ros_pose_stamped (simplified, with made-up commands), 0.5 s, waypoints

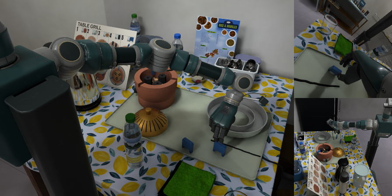R -306 -542 97, 2 0 -100, 4 100 0, 27, tips 15 26 124, 24 68 125, 7 68 125, -10 41 66, -21 39 59. Base. Camera -560 182 845, 53 -60 -60, -77 -63 -4
pose: {position: {x: -0.3060, y: -0.5418, z: 0.0968}, orientation: {x: 0.022, y: 1.000, z: 0.002, w: 0.009}}
gripper: {position: 0.0270}
thumb: {thumb_x: 0.0153, thumb_y: 0.0259, thumb_z: 0.1244}
index: {index_x: 0.0242, index_y: 0.0681, index_z: 0.1251}
middle: {middle_x: 0.0068, middle_y: 0.0676, middle_z: 0.1254}
ring: {ring_x: -0.0101, ring_y: 0.0405, ring_z: 0.0658}
little: {little_x: -0.0215, little_y: 0.0392, little_z: 0.0593}
base: {forward: 0.0000, left: 0.0000, turn_left: 0.000}

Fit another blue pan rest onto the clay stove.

pose: {position: {x: -0.3078, y: -0.5416, z: 0.0848}, orientation: {x: 0.026, y: 1.000, z: -0.001, w: 0.009}}
gripper: {position: 0.0269}
thumb: {thumb_x: 0.0154, thumb_y: 0.0257, thumb_z: 0.1244}
ring: {ring_x: -0.0102, ring_y: 0.0406, ring_z: 0.0657}
little: {little_x: -0.0212, little_y: 0.0391, little_z: 0.0590}
